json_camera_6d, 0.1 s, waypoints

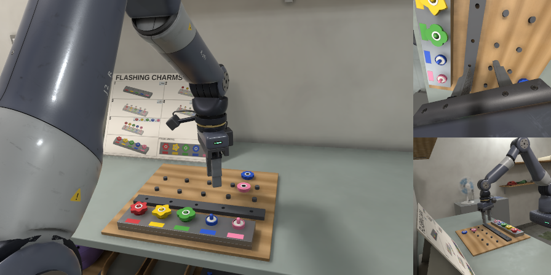R 17 91 689, 6 93 36, -21 -34 92, 45. Base. Camera 417, -5 -93 -36
{"arm": {"position": [0.017, 0.091, 0.689], "rotation": [-0.976, 0.127, -0.179, -0.212, -0.338, 0.917], "gripper": 0.045}, "base": [0.000, 0.000, 0.000]}

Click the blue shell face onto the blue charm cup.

{"arm": {"position": [0.065, 0.066, 0.745], "rotation": [-0.871, 0.223, -0.438, -0.488, -0.289, 0.823], "gripper": 0.045}, "base": [0.000, 0.000, 0.000]}
